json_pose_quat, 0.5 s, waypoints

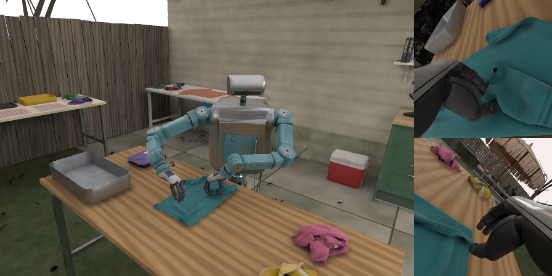R 600 -301 888, 25 24 -94, 67 66 34, 29, tips 15 25 124, 21 68 125, 4 69 125. L 446 -141 831, 0 0 -100, 19 98 0, 24, tips 15 -28 124, 21 -66 125, 4 -67 125. Base. Camera 1657 -106 1576, -94 -6 -34, -7 100 2
{"right": {"position": [0.600, -0.301, 0.888], "rotation": [0.069, 0.382, 0.907, 0.161], "gripper": 0.029, "thumb": [0.015, 0.025, 0.124], "index": [0.021, 0.068, 0.125], "middle": [0.004, 0.069, 0.125]}, "left": {"position": [0.446, -0.141, 0.831], "rotation": [0.001, -0.096, -0.995, 0.000], "gripper": 0.024, "thumb": [0.015, -0.028, 0.124], "index": [0.021, -0.066, 0.125], "middle": [0.004, -0.067, 0.125]}, "base": [0.000, 0.000, 0.000]}

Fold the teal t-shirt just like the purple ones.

{"right": {"gripper": 0.028, "thumb": [0.015, 0.026, 0.124]}, "left": {"position": [0.445, -0.140, 0.830], "gripper": 0.015, "thumb": [0.015, -0.032, 0.124], "index": [0.021, -0.062, 0.125], "middle": [0.004, -0.063, 0.125]}}
